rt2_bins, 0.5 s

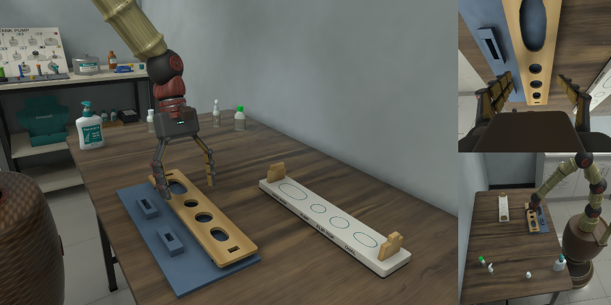R 480 -203 76, 0 -38 -92, 100 -1 1, 104. Base. Camera 201 -801 465, 49 76 -41, 84 -53 2

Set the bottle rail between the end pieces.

0 130 118 101 132 128 130 74 128 128 128
